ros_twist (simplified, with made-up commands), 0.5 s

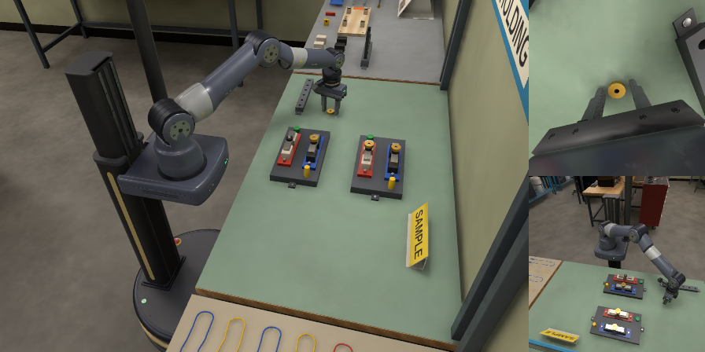R 468 512 857, 1 0 -100, -94 35 -1, 45. Base. Camera 657 -912 1816, -24 70 -67, 96 27 -6

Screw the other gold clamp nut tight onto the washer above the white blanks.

twist: {linear: {x: 0.001, y: 0.000, z: -0.002}, angular: {x: 0.00, y: 0.00, z: 0.00}}
gripper: {position: 0.018}
cmd_vel: {linear: {x: 0.000, y: 0.000}, angular: {z: 0.000}}
